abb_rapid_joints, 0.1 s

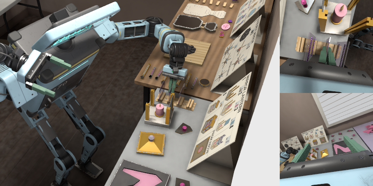R joints 42 113 46 133 102 -51 -123, 403 -226 480, 86 40 -32, 36 -92 -17, 110. L joints 83 72 -45 112 -85 83 -37, 474 341 75, 12 -35 -93, -95 -31 0, 4. Torso joints 328. Base. Camera 1144 -700 1196, -47 56 -68, 77 64 0
T_ROB_R: MoveAbsJ [42.3,112.7,45.9,133.4,101.5,-50.9,-122.9], vmax, fine, tool0;
T_ROB_R: g_MoveTo 110.0;
T_ROB_L: MoveAbsJ [82.5,72.3,-45.1,112.3,-85.2,82.7,-36.7], vmax, fine, tool0;
T_ROB_L: g_MoveTo 3.8;
Set_torso [328.4];
Set_base [0.0,0.0,0.0];

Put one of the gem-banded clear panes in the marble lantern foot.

T_ROB_L: MoveAbsJ [83.4,72.1,-44.7,112.3,-84.9,83.7,-36.4], vmax, fine, tool0;
T_ROB_L: g_MoveTo 0.4;
Set_base [0.1,-0.1,0.0];
